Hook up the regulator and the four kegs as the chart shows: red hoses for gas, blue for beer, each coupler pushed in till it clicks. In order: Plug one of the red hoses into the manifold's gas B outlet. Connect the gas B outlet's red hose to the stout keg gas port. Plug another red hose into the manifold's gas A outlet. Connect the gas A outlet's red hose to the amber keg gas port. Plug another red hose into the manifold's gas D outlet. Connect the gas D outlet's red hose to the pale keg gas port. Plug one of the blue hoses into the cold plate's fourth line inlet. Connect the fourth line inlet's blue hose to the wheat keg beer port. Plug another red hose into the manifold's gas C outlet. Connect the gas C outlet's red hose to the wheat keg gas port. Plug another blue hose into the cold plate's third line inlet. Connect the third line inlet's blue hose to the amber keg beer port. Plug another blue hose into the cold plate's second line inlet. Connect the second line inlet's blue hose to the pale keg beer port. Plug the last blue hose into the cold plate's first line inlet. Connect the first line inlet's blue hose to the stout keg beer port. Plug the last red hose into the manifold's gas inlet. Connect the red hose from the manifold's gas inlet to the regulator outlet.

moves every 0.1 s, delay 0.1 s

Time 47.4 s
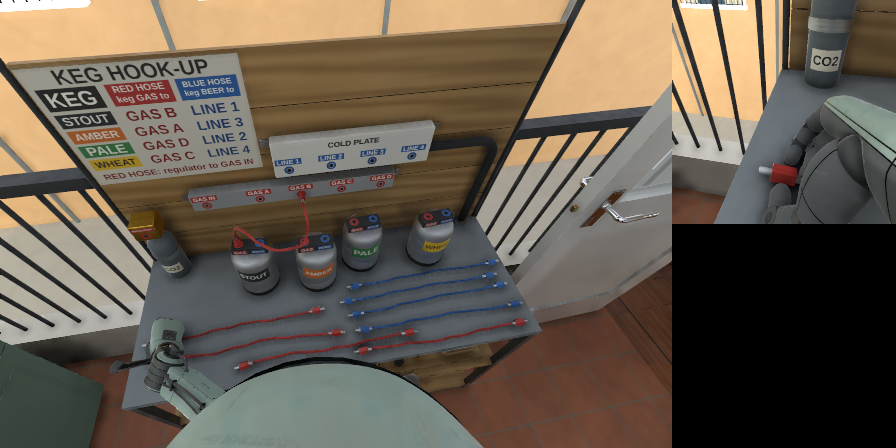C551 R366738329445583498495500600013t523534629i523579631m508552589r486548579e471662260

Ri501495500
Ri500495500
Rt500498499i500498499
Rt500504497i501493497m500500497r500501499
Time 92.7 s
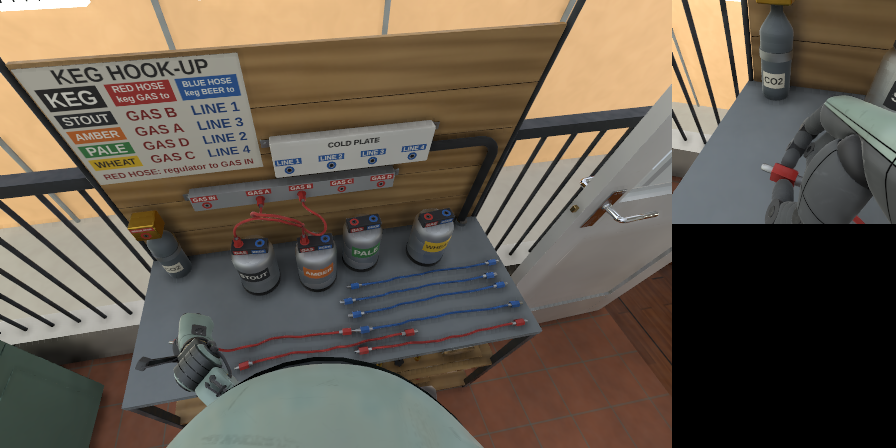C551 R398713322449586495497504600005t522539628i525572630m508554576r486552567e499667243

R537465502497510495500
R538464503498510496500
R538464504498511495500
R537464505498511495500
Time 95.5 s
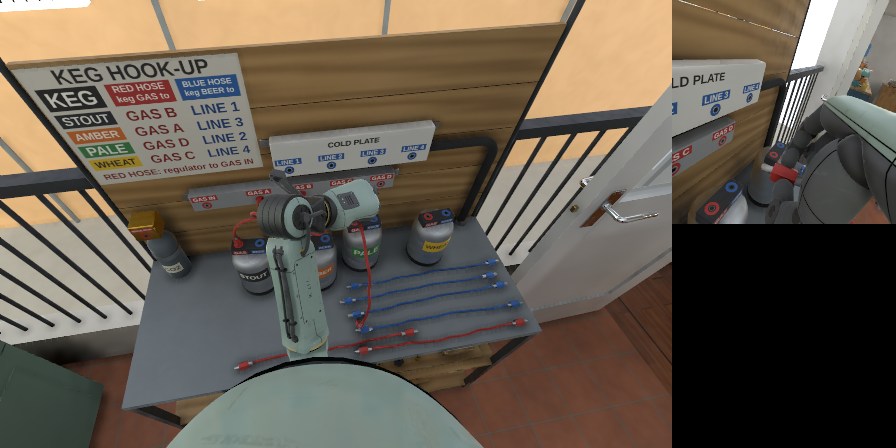C551 R511640376508589544591475534005t522539628i525572630m508554576r486552567e491661277

R541503535497511508500
R537502536498511508500
R531502539498509508500
R524504541499507507500
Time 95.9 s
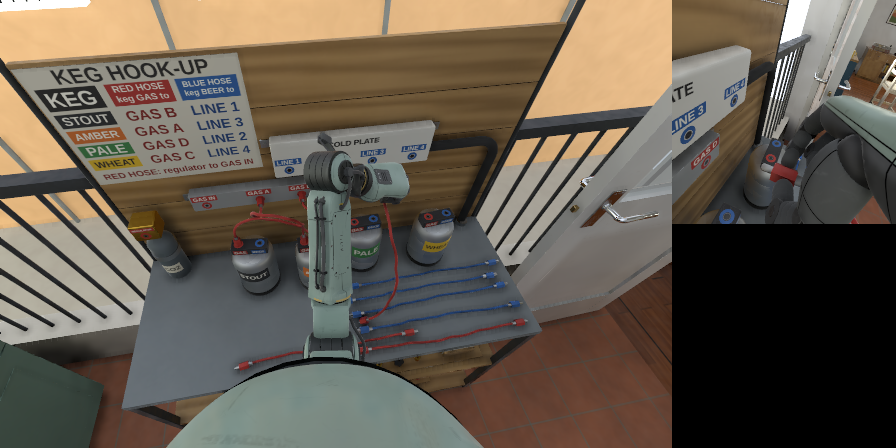C551 R528641392502592539597489520005t522539628i525572630m508554576r486552567e497653294

R516506542499505506500
R511511537499503505500
R507521528500502504500
R505530518
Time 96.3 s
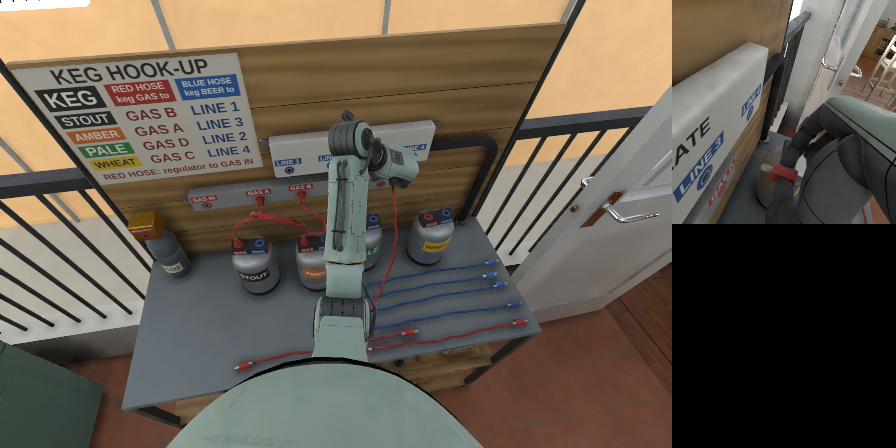C551 R534646409496593536599499513005t522539628i525572630m508554576r486552567e502644308

R502535509501501501500t504513494i501489495
R501537504
R500537503
R500534503
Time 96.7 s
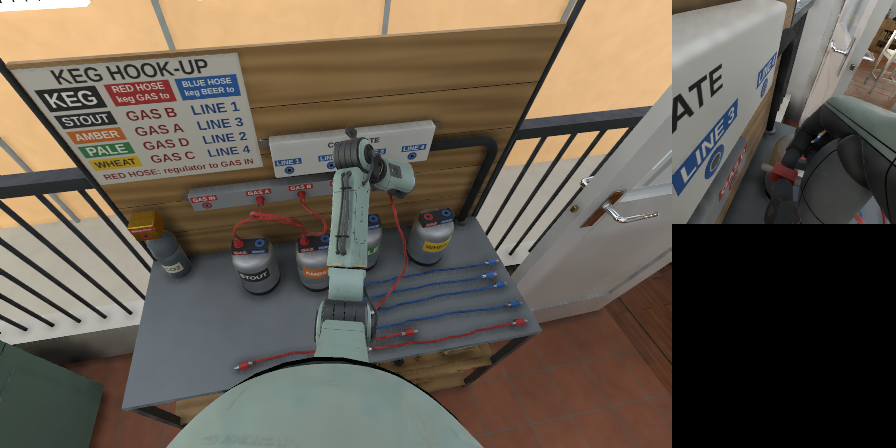C551 R535662413495593537599500512005t523539628i524572630m508554576r486552567e503645306

R500527502
R500517501
R500508500t503511495i502490496
Rt502507497i500494498m500500499
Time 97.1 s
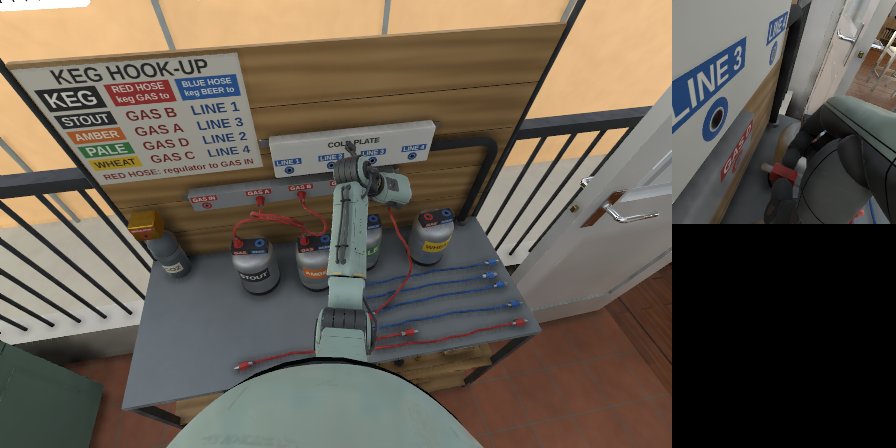C551 R535672414495593537599500512005t523539628i524572630m508554576r486552567e502647303

Rt502505498i500495498
hold
hold
R499499503504494501500
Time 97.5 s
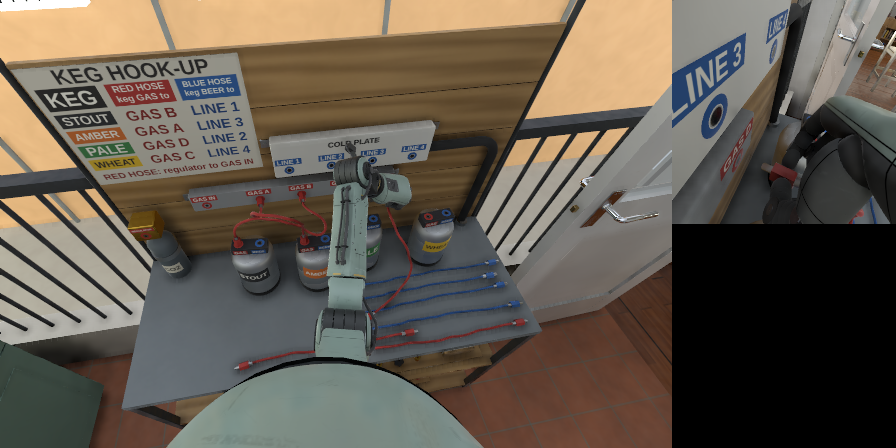C551 R535672414495593537599500512005t524539628i524572631m508554575r486552567e502647303

R498499507507489501500
R498498510508489501500t500506498i501494497
R498498512507491501500t500507497i501493496
R499499511504494501500t500509497i501491496
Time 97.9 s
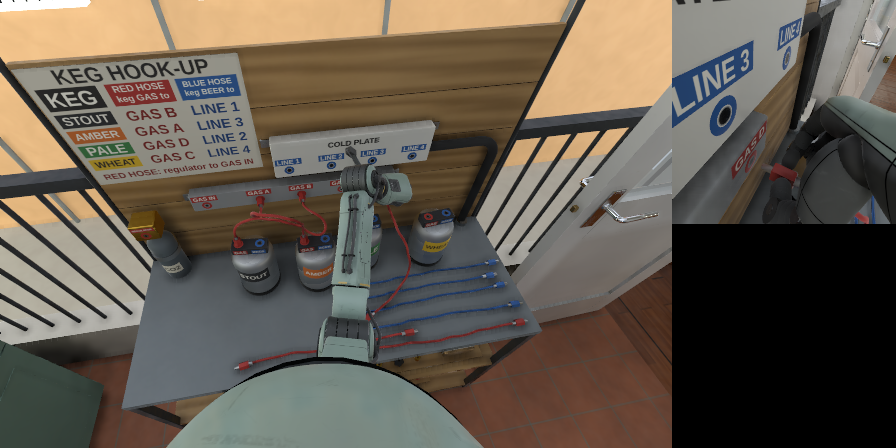C551 R534671418488589545597500526005t524539628i524572631m508554575r486552567e504650300

R499500508t501510496i502490495
R498500507501502500500t501509497i501491496
R498500506500503500500t501505498i501495497
R498500503500502500500
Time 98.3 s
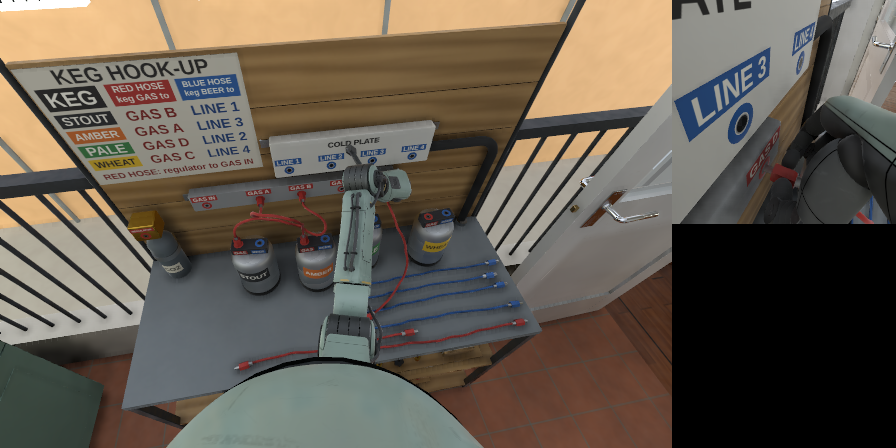C551 R533671421487588546596500528005t523539628i524572631m508554575r486552567e504649301

Rt501506498i501493497
Rt502508497i502492496
Rt502509497i502490496
Rt502510496i502489495
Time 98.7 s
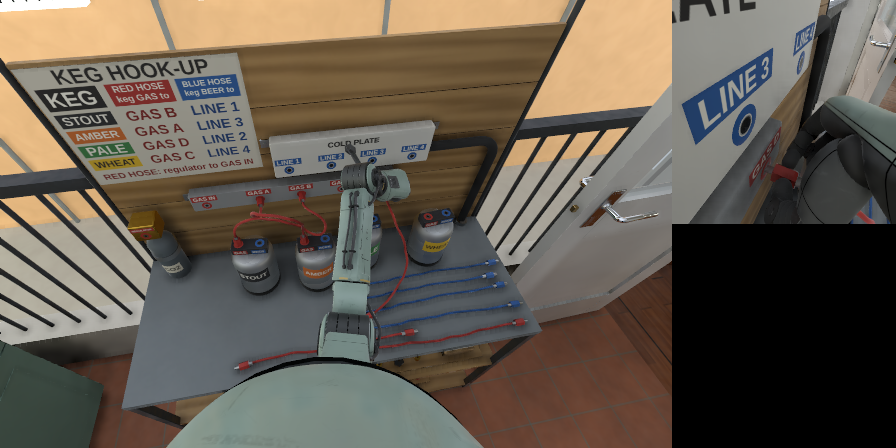C551 R533671422488588547596500526005t523539628i524572631m508554575r486552567e504649301

Rt502511495i502488494
R498500502t502516492i503484491m500500501
R498500505500501500500t503520490i504481489
R497499507500502500500i504480489
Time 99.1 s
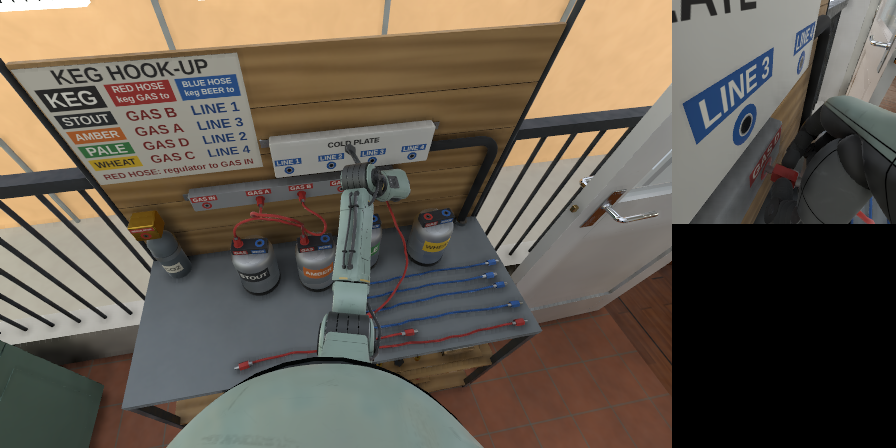C551 R533671422488588547597500526004t523540628i524572630m508554576r486552567e504649302

R497499508500502500500
R496499508500502500500
R495500509501502500500t504520489
R495500509501502500500
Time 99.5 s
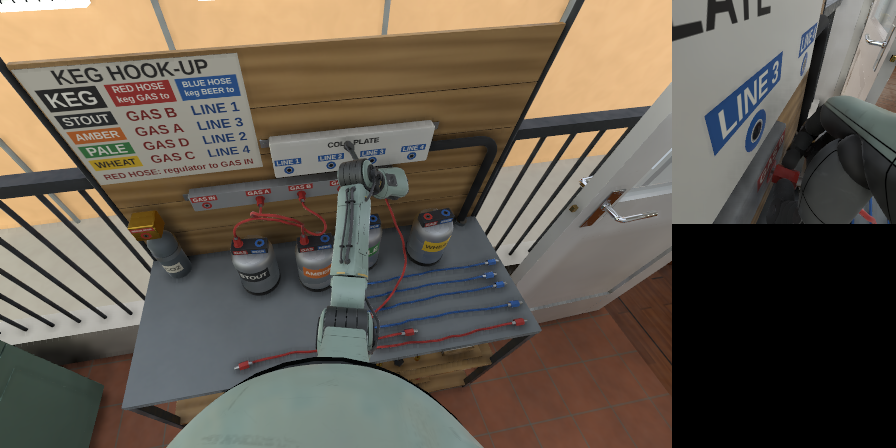C551 R533671424489588547597500522004t521540628i524571630m508554576r486552567e503647304

R495500508
hold
R497499502500498500500
R498499499
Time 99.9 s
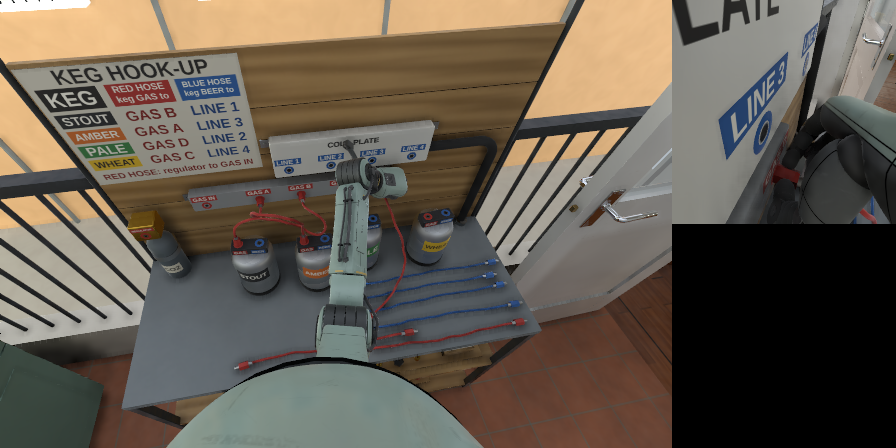C551 R532671425490587548598500521004t521540628i524571630m508554576r486552567e502647305

R499499497499498499500
R499499497499498499500
R499499497
R500499497
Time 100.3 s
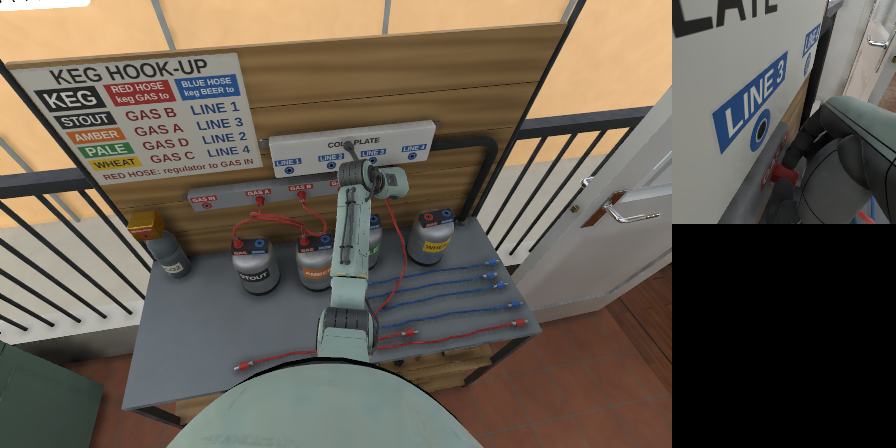C551 R533671424489588547597499524004t522540629i524571630m508554576r486552567e503647303

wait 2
Rt502512494i502489495
Rt500501500i500499500
Rt500499500i500501500
hold
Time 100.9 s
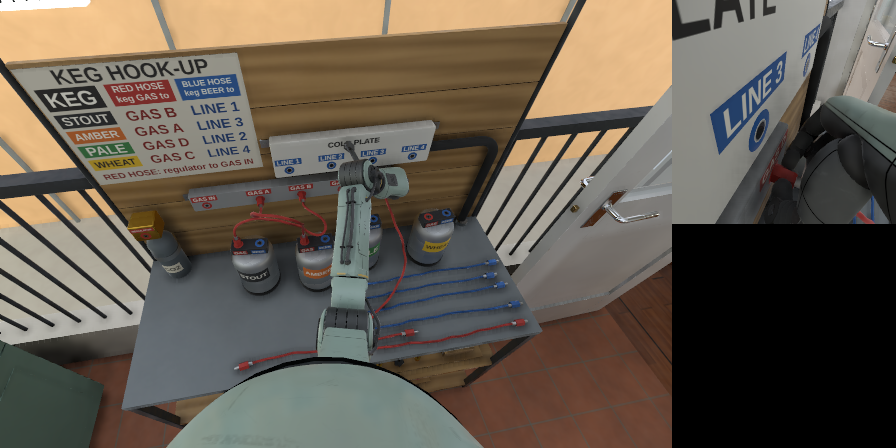C551 R533671424489588547597499524005t523539629i524572631m508554576r486552567e503647303

Rt500499499i500500499
Ri500500499
Rt500495500i500503499
Rt500493500i499507500m500499506r500498505
Rt500495500i499507500m500500507r500499506
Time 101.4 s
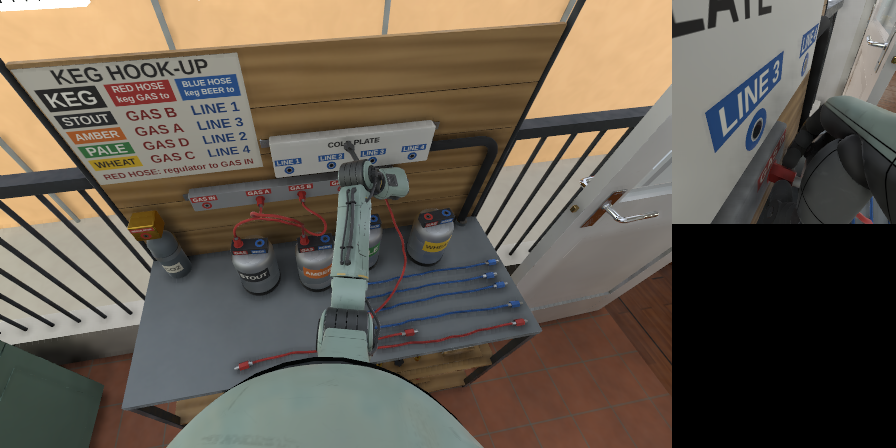C551 R533671423489588547597499524008t523537628i524574630m508554576r486552567e503647303

R499500500t499499500i499504501m500500507r500500508
Rt500501500m500500507r500499507
Rt500501500i500499500m500499506
Rm500499505r500498504
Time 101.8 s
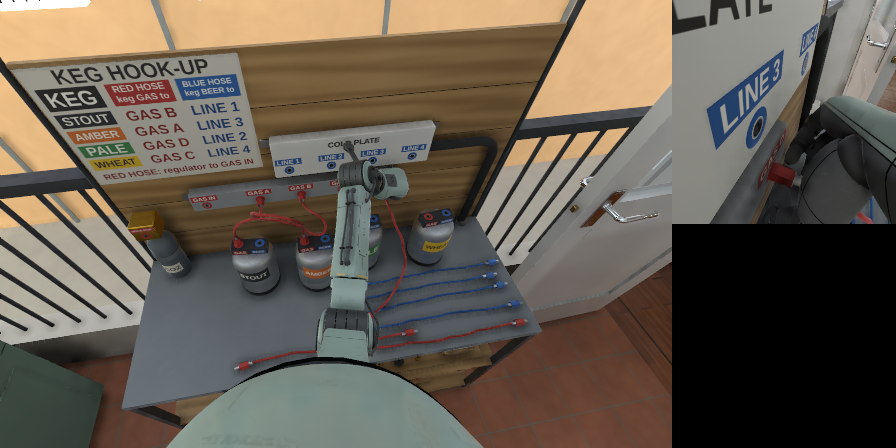C551 R533671423489588547597499524015t522533629i523581631m508553585r486550576e503648303

hold
R500495499
R501484496
R502473494
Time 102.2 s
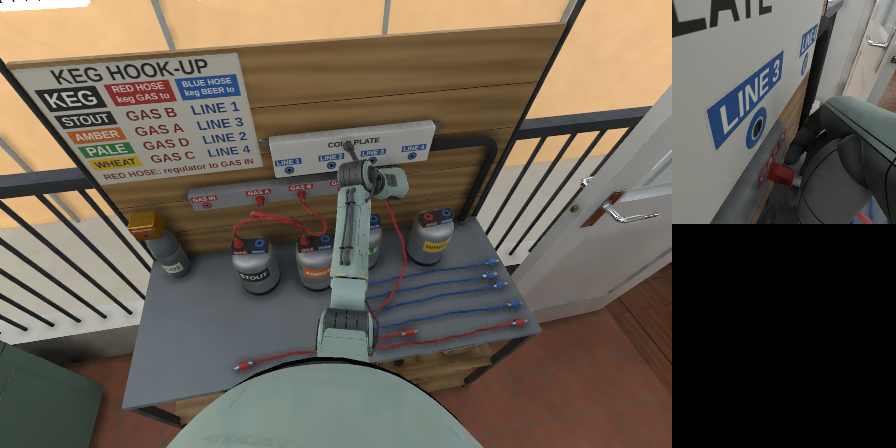C551 R533671423489588547597499524014t522533629i523580630m508552589r486548580e503648303

R502466492
R501461490
R501458487501499501500
R500462479502496501500
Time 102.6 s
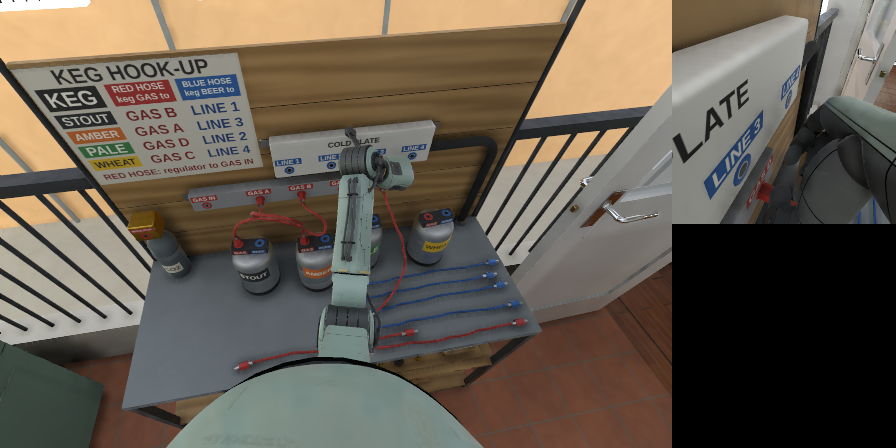C551 R533656419489587547597499524014t522533629i523580630m508552589r486548580e504646304

R499475467504493501500
R497487457506491501500
R497494452507489501500
R496498450508488502500
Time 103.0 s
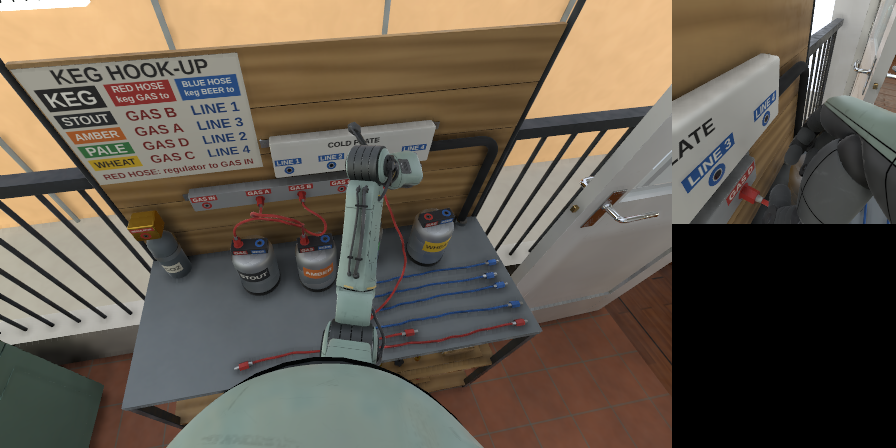C551 R533644406484584552595498532014t522533629i523580630m508552589r486548580e505652296

R496500450508489502500
R497500452507488502500
R498500453506485501500
R499500459504483500500
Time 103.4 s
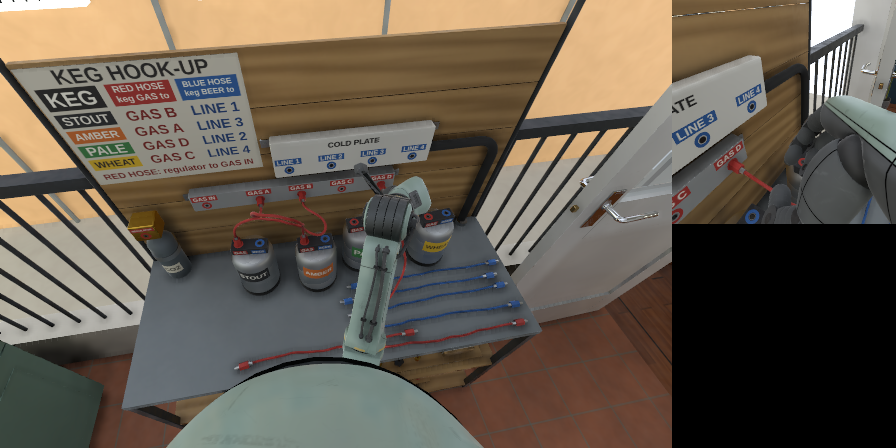C551 R531643384473577558588495548014t522533629i523580630m508552589r486548580e506662273

R500502468501482499500
R502503477499481498500
R503504483498481497500
R504505486497481497500
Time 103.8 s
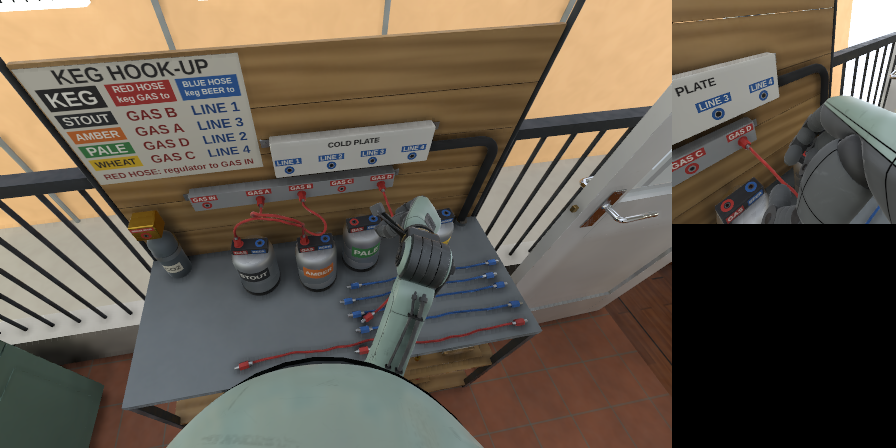C551 R531643369460576551572492569014t522533629i523580630m508552589r486548580e507665262

R504508488496481497500
R505514488497481497500
R506521488497481497500
R507529489497482497500
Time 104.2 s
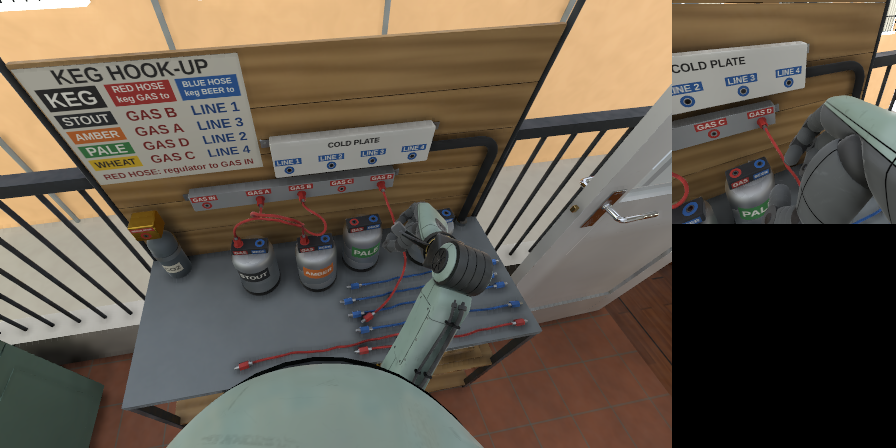C551 R532647363451580534548492587014t522533629i523580630m508552589r486548580e512664263

R509539490498482498500
R510547490498481498500
R511550490498481498500
R511551490499482498500
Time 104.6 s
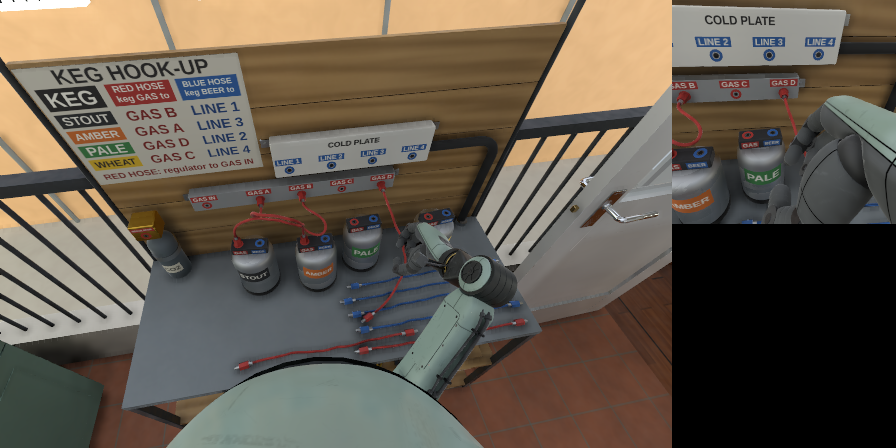C551 R536664357447583517521494598014t522533629i523580630m508552589r486548580e514664262

R510551490499482498500
R510550490498482498500
R510550490498482497500
R510546491498482497500
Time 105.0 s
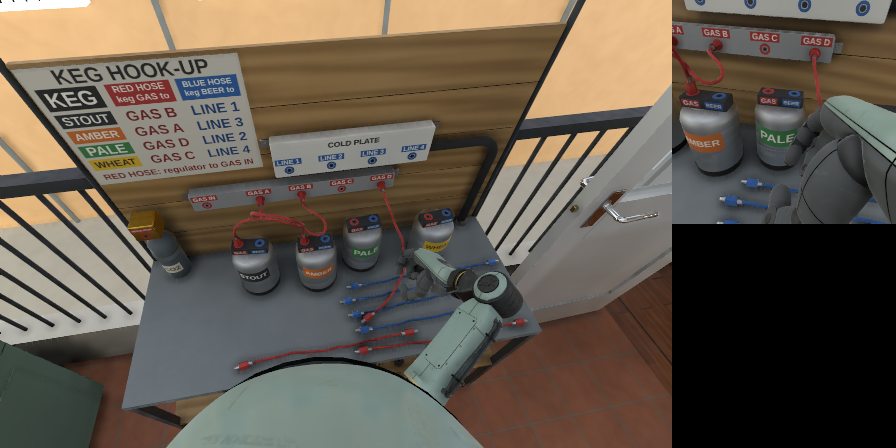C551 R540687352446584500492495600014t522533629i523580630m508552589r486548580e518663264

R509536494498482497500
R508524496499484497500
R506511499499487497500
R504503500499491498500
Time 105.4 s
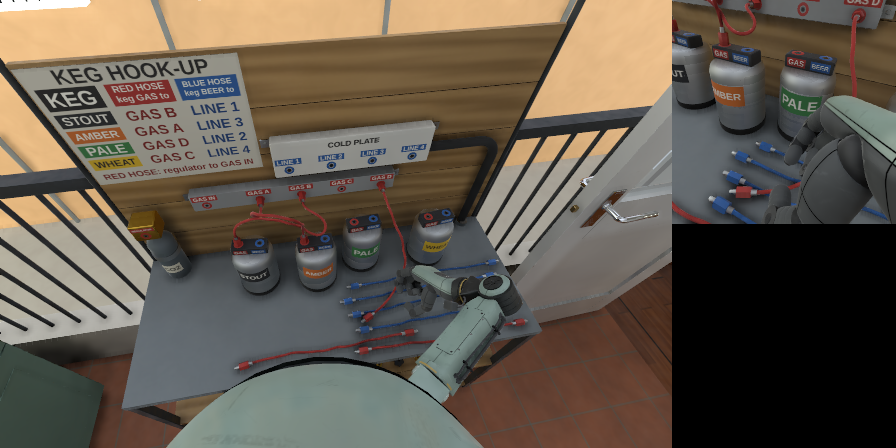C551 R544704348451586484465498594014t522533629i523580630m508552589r486548580e525659270

R502500501499496498500
hold
R500499500500500500500
hold
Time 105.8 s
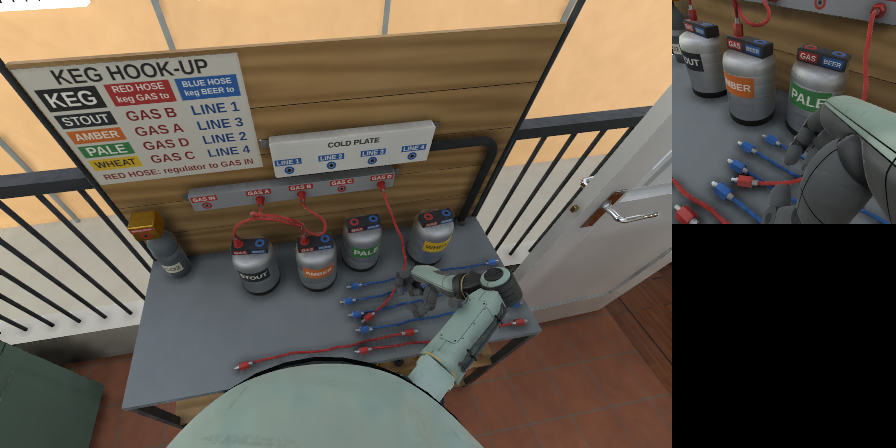C551 R546705348455587479458500591014t522533629i523580630m508552589r486548580e528657274

hold
R497508509501494499500
R494517517502488498500
R494522521501486497500
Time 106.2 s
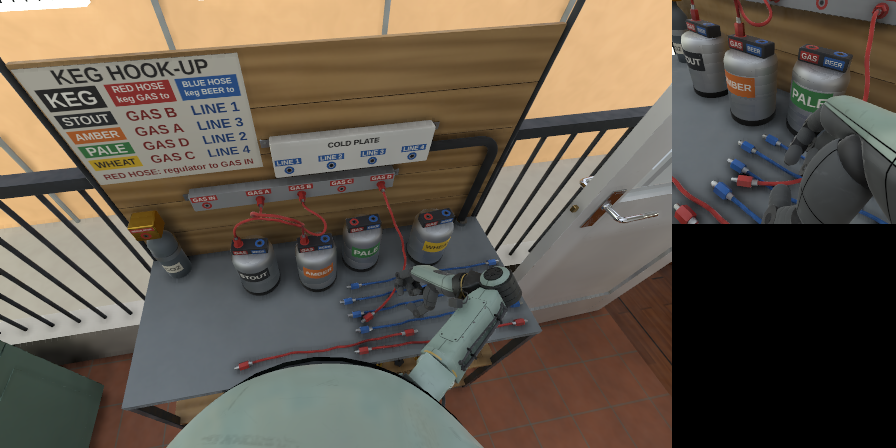C551 R545706350456587478454499589014t522533629i523580630m508552589r486548580e529657276

R494523522502485497500
R494519520502486498500
R495516517502488498500
R495515515502489497500
